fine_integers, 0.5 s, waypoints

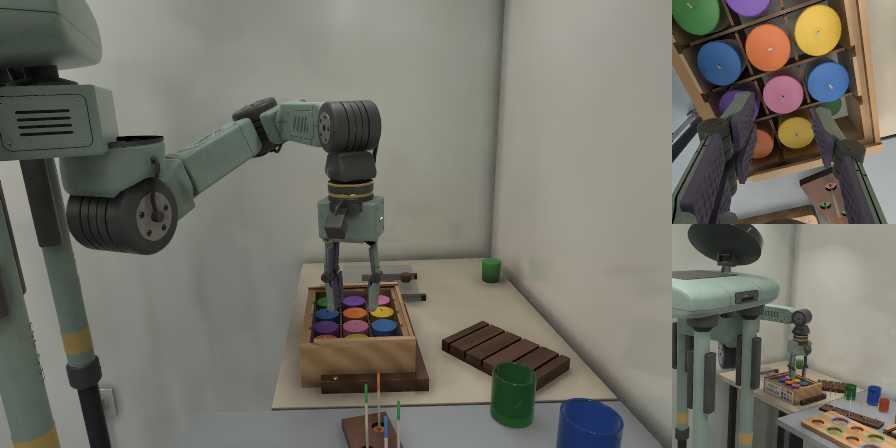R 528 -120 103, 0 -1 -100, 79 -61 0, 44. Base. Camera 299 -712 386, 32 91 -26, 94 -34 -4
52803,-12000,10316,28135,13859,-21,4416,0,0,0

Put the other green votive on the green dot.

71069,-4025,9999,26998,15961,69,4416,-11,-20,-1
